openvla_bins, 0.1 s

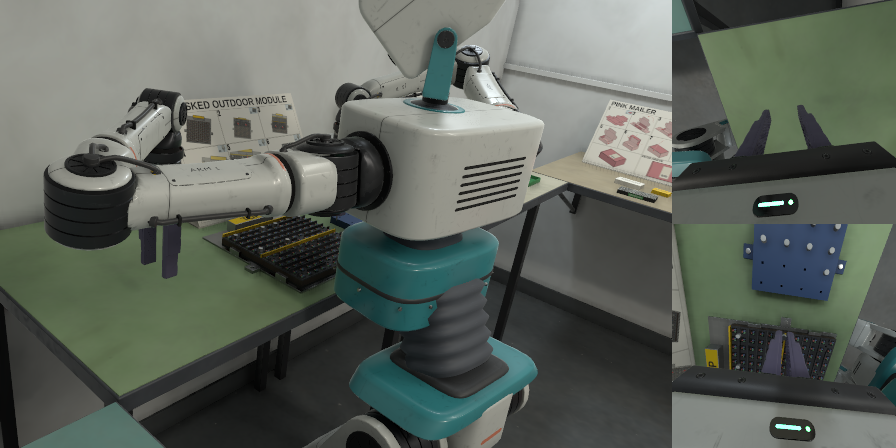R 5 -35 1334, -12 92 38, 76 33 -56, 8. L -298 66 957, -13 92 38, -76 -34 56, 50. Base. Camera 551, 13 -92 -38

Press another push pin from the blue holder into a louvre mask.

115 131 117 128 128 128 0 128 128 128 128 128 128 99 128 128 128
